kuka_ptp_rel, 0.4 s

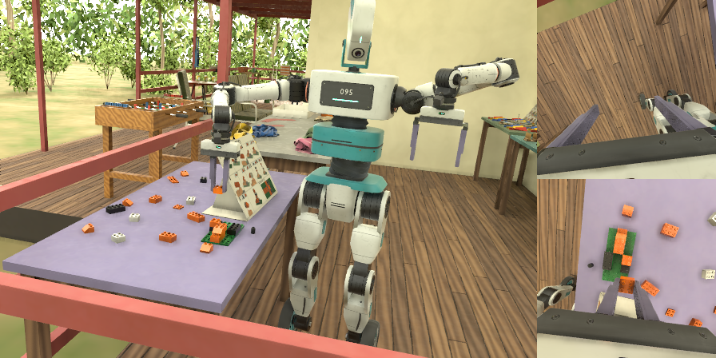R joints 81 49 -89 80 -95 83 19, 529 -320 152, 0 0 -100, 23 -97 0, 31. L joints -3 114 12 124 114 -83 36, 329 362 326, 0 0 -100, 0 -100 0, 128. Torso joints 401. Base. Camera 1879 439 618, -89 -38 -26, -41 91 7

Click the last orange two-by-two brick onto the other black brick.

R: PTP_REL {A1 -5.06, A2 -12.68, A3 -1.26, A4 -9.74, A5 -3.17, A6 -5.11, A7 5.59}
R: GRIP(0.0)
L: PTP_REL {A1 0.06, A2 0.05, A3 0.05, A4 0.09, A5 0.05, A6 -0.02, A7 0.09}
